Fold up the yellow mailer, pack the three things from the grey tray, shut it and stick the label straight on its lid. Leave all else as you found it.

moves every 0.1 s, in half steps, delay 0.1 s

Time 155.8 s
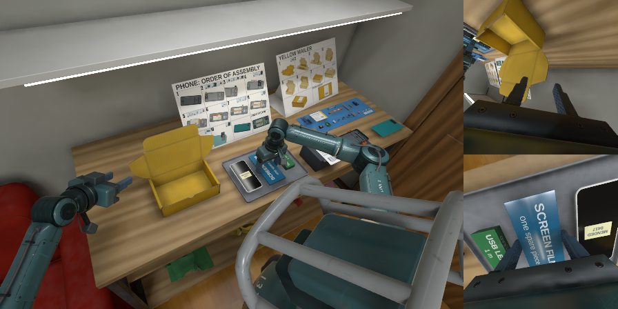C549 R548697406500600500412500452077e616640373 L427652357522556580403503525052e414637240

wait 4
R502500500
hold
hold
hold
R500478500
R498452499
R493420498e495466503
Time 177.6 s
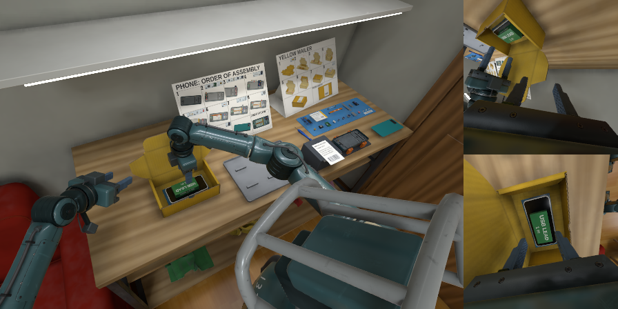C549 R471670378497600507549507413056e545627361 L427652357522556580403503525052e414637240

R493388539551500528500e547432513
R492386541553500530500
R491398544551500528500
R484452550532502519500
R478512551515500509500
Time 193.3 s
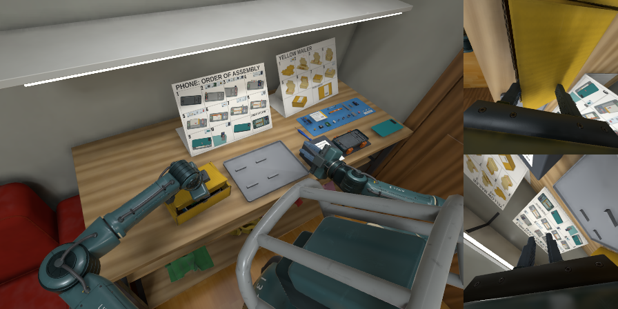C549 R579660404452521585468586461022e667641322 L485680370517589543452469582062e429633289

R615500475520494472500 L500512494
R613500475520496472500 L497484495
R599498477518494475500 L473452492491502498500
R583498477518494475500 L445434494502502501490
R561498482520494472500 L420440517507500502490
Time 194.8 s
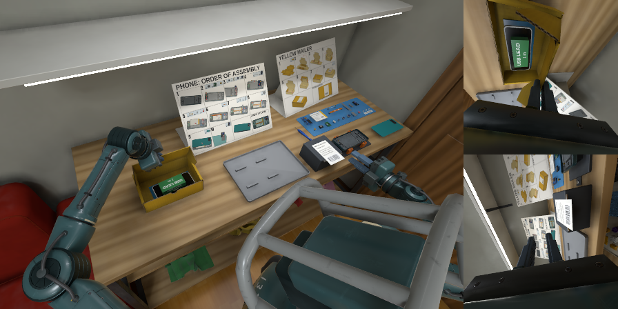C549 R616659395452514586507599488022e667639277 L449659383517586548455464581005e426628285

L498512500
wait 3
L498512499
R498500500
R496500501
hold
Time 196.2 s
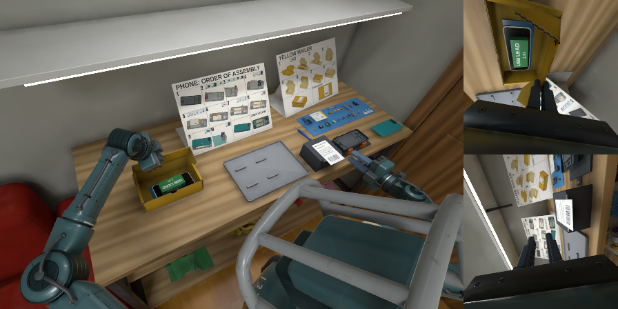C549 R616659395452514586507599488022e667639278 L450660383515585551456460580004e426629284

L509518485517500510500
L510522483517500510500
L510522483517500508500
L509520487512500507500
L506514492507500504500
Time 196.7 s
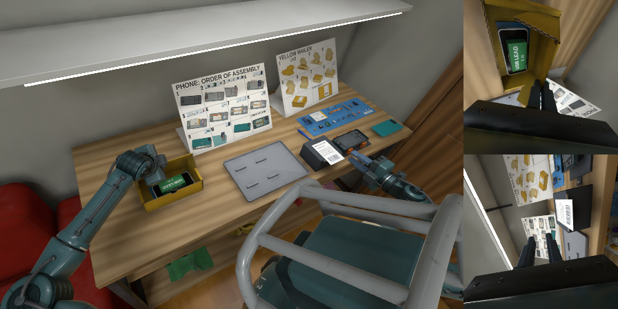C549 R616659395452514586507599488022e667639278 L452662379507576565461442572004e421632275

L503510495
hold
L502508500
hold
L501508498498500499510
L503508495498500499506
L504510493495502497515
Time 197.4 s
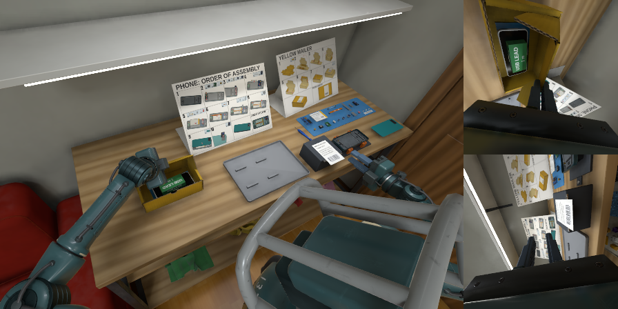C549 R616659395452514586507599488022e667639278 L452663379506574567462440570004e420633273

L509512487488502493500e503492505
L513518480479500489514
L513522480481500490500
L512526481
L512530481505500503500
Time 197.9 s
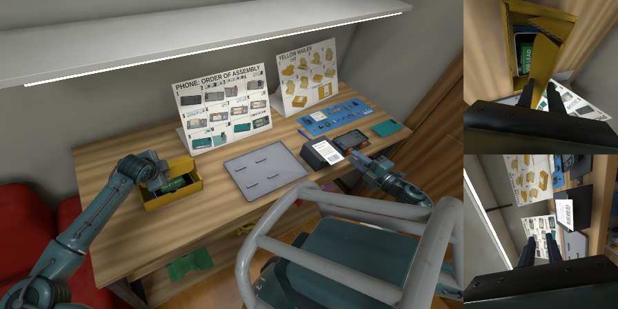C549 R616659395452514586507599488022e667639278 L454667375512581558458451577026e420632273

R500500500 L509530485517500508500
L507530488519500510500
L506528490519500510500
L505518495512500507500
L501510498505500503500
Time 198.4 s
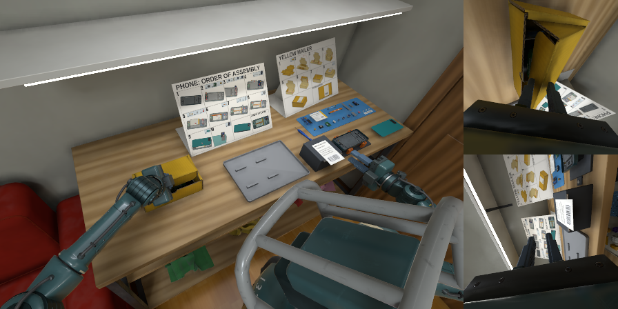C549 R616659395452514586507599488022e667639278 L456674371506573568462439569026e418637267

hold
hold
hold
L501504498481500490507
L504504493462498479515
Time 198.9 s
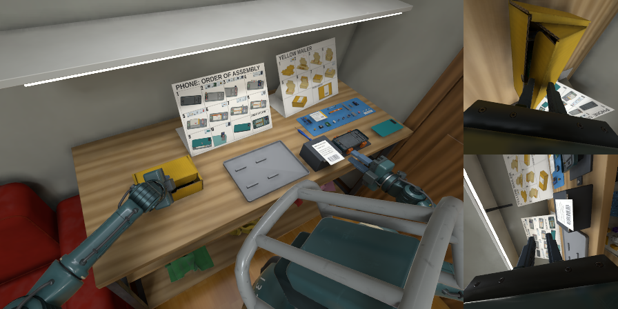C549 R616659395452514586507599487022e667639278 L456676370505572570463436568026e417638266

L506502492455498477500
L506502492457500478510
L506506490471502483500
L504508493483502490500
L503508495491500496500
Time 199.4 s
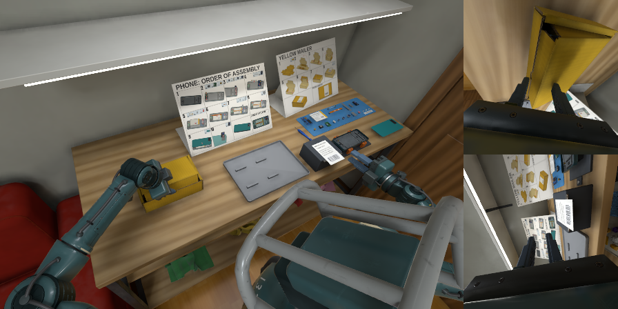C549 R616659395452514586507599487022e667639278 L458676368520589542454471584046e421635275

L501504498
hold
hold
hold
L501512498e498496499
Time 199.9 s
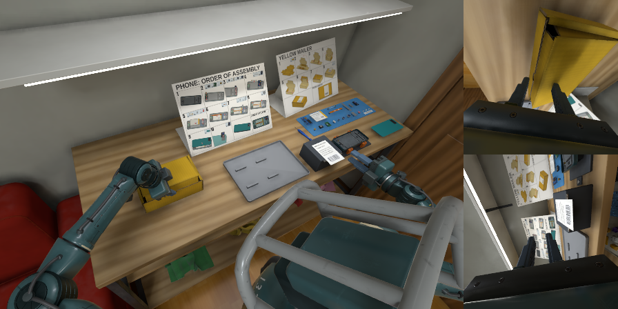C549 R616659395452514586507599487022e667639278 L458677368522590538454475585046e421635276

L503520497
L501524498
L501526498
L500520500
L500516500
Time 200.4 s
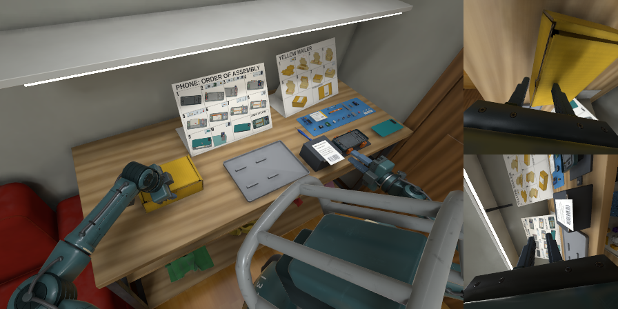C549 R616659395452514586507599488022e667639278 L458682367522590538454475585046e421636275

L500514500
L500514500
hold
hold
R504528507 L500496500
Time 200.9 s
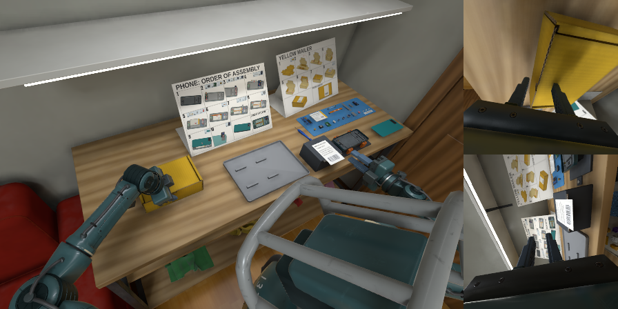C549 R616659395452514586507599488022e667639278 L458684367522590539454475585046e421637275

R510558514 L500486500
R513576519502502500500 L500476502
R512578524 L500474500
R502564531500502500500 L498480500
R489542538 L498486500
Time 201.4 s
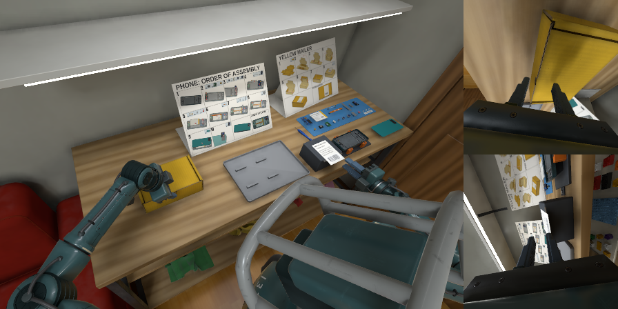C549 R618676400452513587507599489022e666653281 L458680367522590538453475585046e421636275

R486522535 L500492500
R488510526
R493502514
hold
R500500500
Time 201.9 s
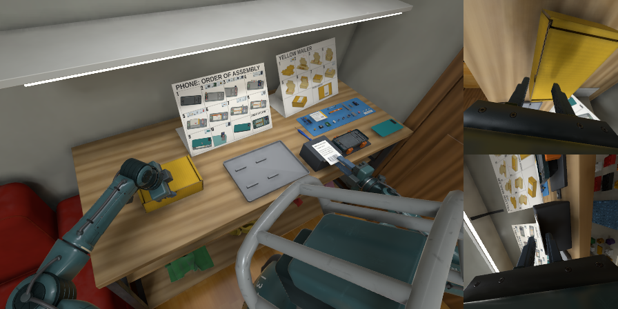C549 R615681407452514587507599488022e666659290 L458678367522590538453475585046e421635275

R500500500500500500478
hold
hold
hold
hold
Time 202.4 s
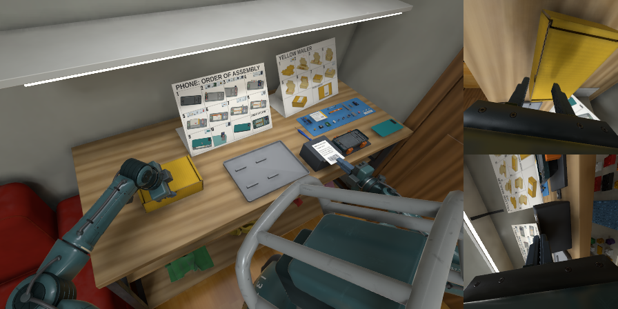C549 R615680407452513587507599488001e666658290 L458678367522590538453475585046e421635275

hold
hold
R500504500500500498500
hold
hold
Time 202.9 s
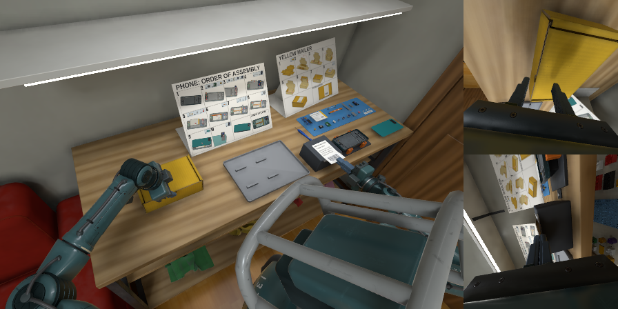C549 R615680407452513587505599488000e666659290 L458678367522590538453475585046e421635275

R501492498 L500480502502498500500
R502478493 L495460505504498501460
R501460489 L479450516505500503460
R495450489 L458452531505500503460e508476515
R470448489 L444462547e512482522
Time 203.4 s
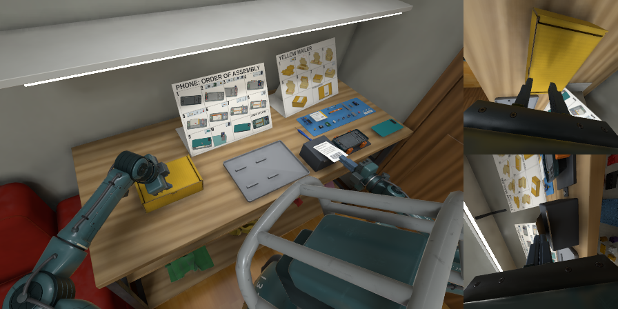C549 R615674405453514587506599488000e667654289 L455670370521589541453472584028e421633275

R444452490 L435472554502500501500e519488532
R414472495 L435480554505500503500
R393492501 L442480548
R385496501502498501500 L451480542505498503500
R384498499 L459488533
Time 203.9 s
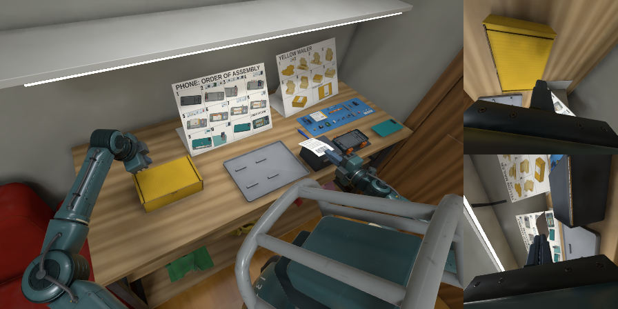C549 R594666404453514587507599488000e669648297 L438662383520588543454469583000e426629284

R382498499e486486623 L469492524503500503500
R385500501e470448650 L478494518505500503500
R384500497500500502500e449432664 L488496509
R381502493e422440663 L497500503
R382500489499498502500e401462645 Le500504500
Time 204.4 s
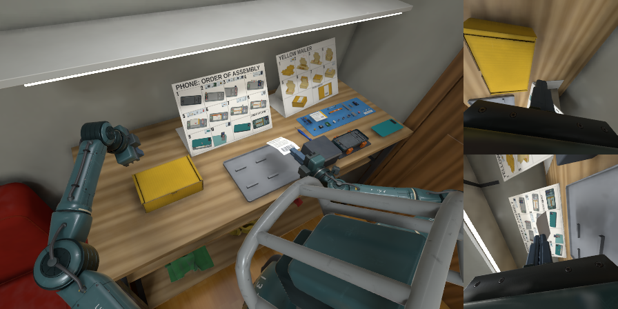C549 R562666403452513587507599489000e662641334 L432661388518587546454466582000e429628289

R381500487e386478628
R380502481e372488613 L500500500
R383500480500500500500e365490593
R386500475e364498572
R387500471e361500554
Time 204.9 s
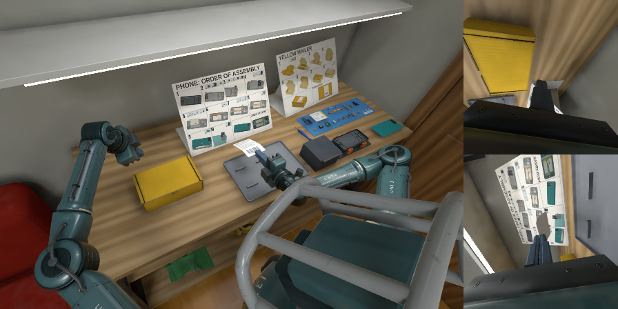C549 R530666399452513587507599488000e629634368 L432661388517587546454466582000e429628289

R389502469498500500500e365502539
R388502467e368510524
R390502464e371514511
R389502462e376512499
R389502460e379514488
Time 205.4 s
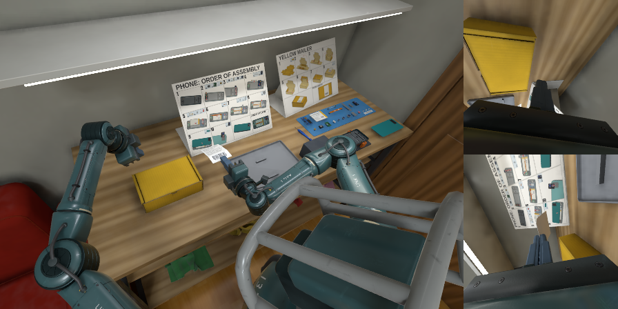C549 R500666390452514587507599488000e592636377 L432661388517587546454466582000e429628289

R393502459e392516480
R396506457498498500500e391516468
R402506455e402516463
R413508458e416518462
R427506465e431510464
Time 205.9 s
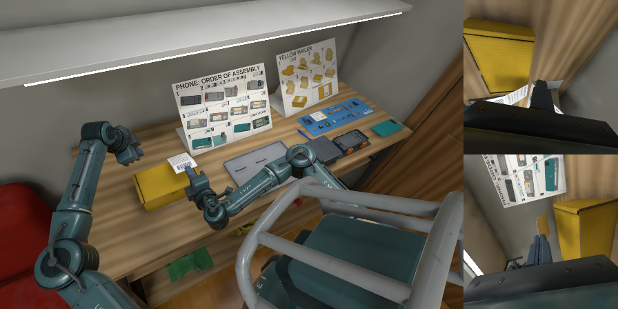C549 R471667379452514587507599488000e561640370 L432661388518587546454466582000e429628289

R448504474
R467502484500500500500
R482502492
R493502496
R498500499
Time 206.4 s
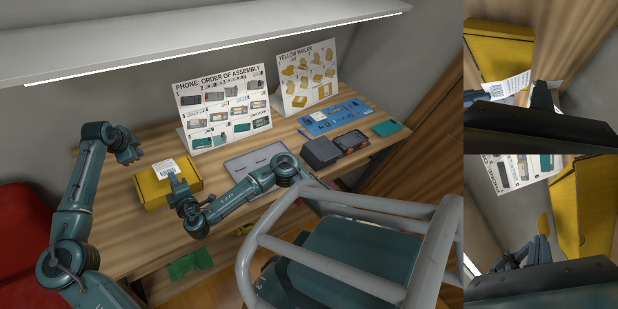C549 R460668373452513587507599488000e548642363 L432661388518587546454466582000e429629289

hold
hold
R507516502 L513514503493496512500
R513532503 L531528507487490522500
R515542500 L549540512486490526500e523482525
R511542495500502500500 L557548512486490526500e530488536
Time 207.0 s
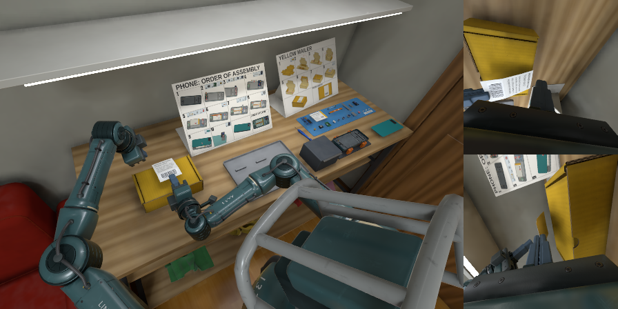C549 R461672374452513587507599488000e549645363 L435664389509590542454466582000e431628291

R507536494 L556550510486488526500e538496542
R503526495 L552552509486490524500e541502541
R501512498 L534548506490494517500e530510529
L517544502e512514514
R500502498 L506538500498498500500
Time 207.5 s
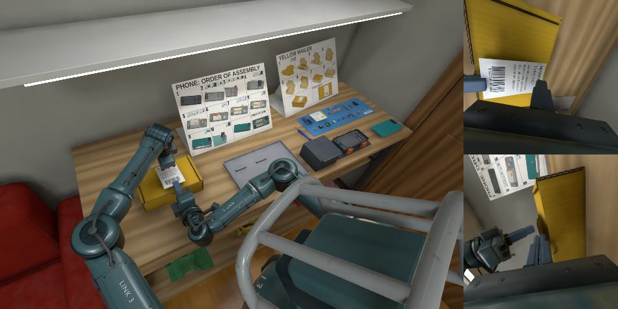C549 R463680373453513587506599489000e549649362 L449677392484594530454466582000e440627301

R500500500500500500513 L502526501
R502498500 L500514500
R501494498 L500512500
R503494495
R507494488 L502508500
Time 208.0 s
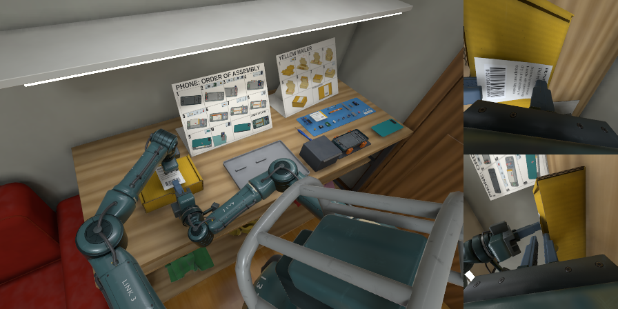C549 R463679372453513587507599489013e549648362 L450682392484594530454466582000e441629302

R521494476 L505492495
R537490468498500500527 L509478485
R566478491493500498500 L518478466
R587468525490500494500e576464549 L525496452
R595464542490500494500 L518520466e480500480
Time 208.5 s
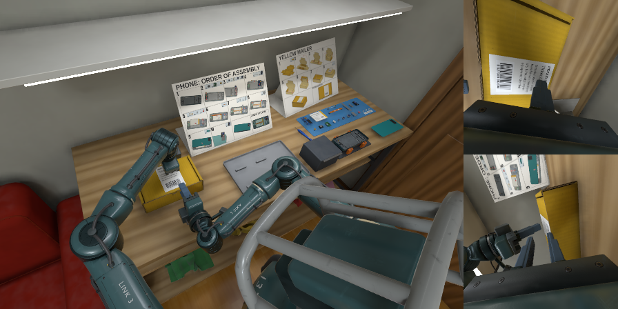C549 R472676367452516587508599486031e553647366 L452679388484594530454466582000e438627300

R594464544490500494500 L509536485
R583468541488500495500 L503526495
R569474536488500493500 L501510498
R550484526488500493500 L504492493
R536490518490500494500 L510474483
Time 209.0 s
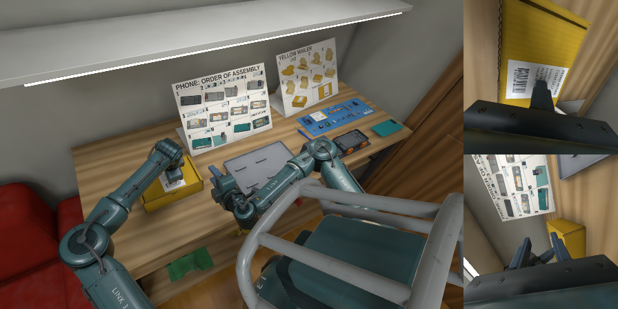C549 R495668378453528584514596475040e579638376 L454682383483594531454465581000e435628297

R518494508495500497500 L518476466
L525496452
L518522464
L507536486
L501528498
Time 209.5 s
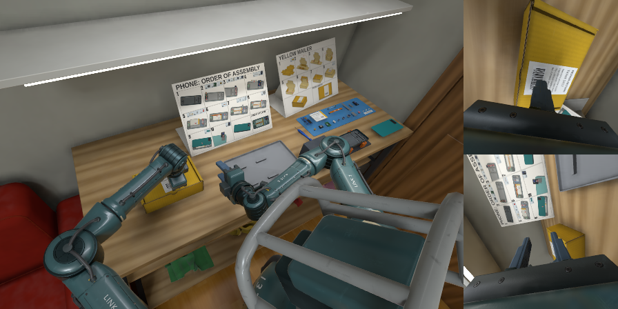C549 R500666380454533582516594471040e586636377 L459681375484594530454466582000e432627292

hold
L502514500
hold
hold
L500486498e502484500
L494456493498500500540
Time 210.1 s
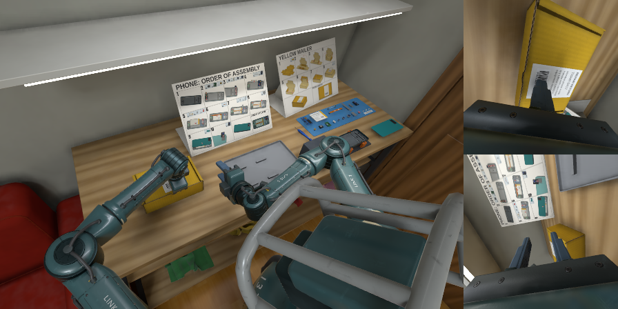C549 R500666380454533582516594471040e586636377 L459683375484594530454466582000e432628292

L468430479500500500540
R500498500 L443426461500500500540
L424436451500500500539
L418448447
L425460451e471486437
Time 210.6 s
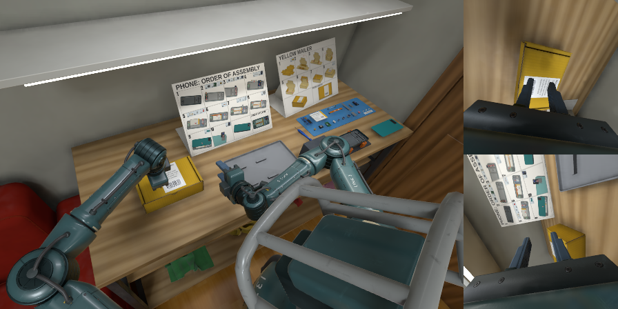C549 R500666380454533582516594471040e586636377 L445665365483594530454466582034e426621282

L438466460
L455476470
L470486481
L483492490
L493496496500500500500
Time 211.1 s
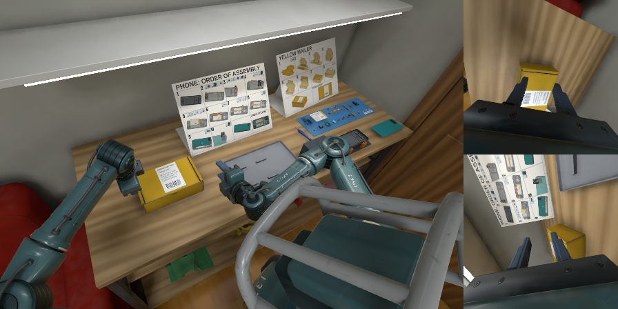C549 R500666380454533582516594471040e586636377 L432658356484594530454466582050e420619269

hold
hold
hold
hold
hold
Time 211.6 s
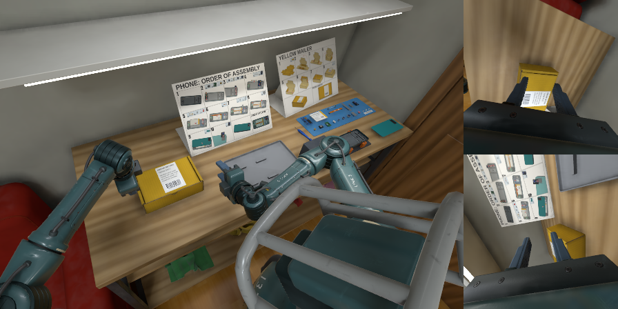C549 R500666380454533582516594471040e586636377 L432658356484594530454466582050e420619268

hold
hold
hold
hold
hold
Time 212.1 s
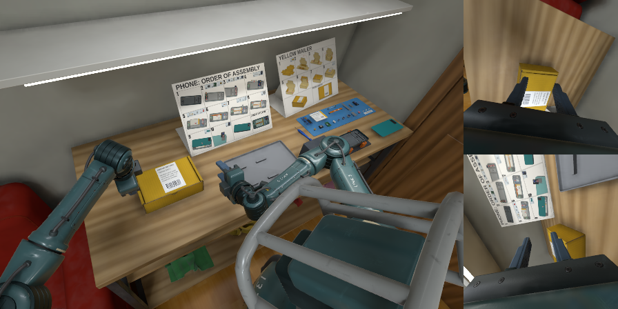C549 R500666380454533582516594471040e586636377 L432658356484594530454466582050e420619268

done
